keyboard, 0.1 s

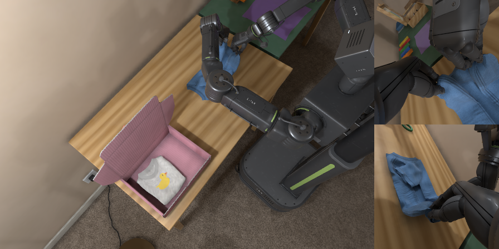R 194 1014 800, 0 100 0, -100 0 7, 0, tips 13 31 106, 18 43 106, 4 45 106, -11 38 102, -23 40 92. L 125 1012 856, -4 100 -6, -63 -7 -77, 2, tips 12 -31 106, 17 -47 106, 3 -45 107, -11 -39 102, -23 -40 92. Base. Camera 1116, -4 92 40, 100 4 0

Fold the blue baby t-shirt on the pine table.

R> a7 r6 s8 e2 x1 L> a7 r6 s8 x2
